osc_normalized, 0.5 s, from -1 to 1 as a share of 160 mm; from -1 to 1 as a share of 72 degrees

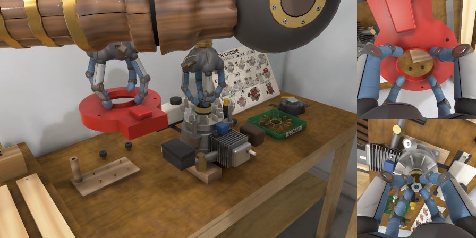R 615 -4 973, 0 0 -100, 95 -30 0, 30, tips 0 -25 177, 25 -1 178, 0 25 177, -25 1 177. L 577 294 1071, 0 0 -100, -64 77 0, 91, tips 0 54 178, 56 0 178, 1 -57 178, -55 -1 178. Base. Camera -173 508 1373, 79 -41 -45, -48 -88 -4

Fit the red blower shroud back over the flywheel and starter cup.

[-0.002, 0.000, 0.000, 0.001, 0.002, 0.688, 0.63, 0.000, -0.018, 0.010, 0.013, 0.006, 0.003, 0.002, 0.016, 0.010, -0.017, -0.007, 0.013, 0.000, 0.000, 0.000, 0.000, 0.000, 0.000, 0.22, 0.000, 0.000, 0.000, 0.000, 0.000, 0.000, 0.000, 0.000, 0.000, 0.000, 0.000, 0.000, 0.000, 0.000, 0.000]
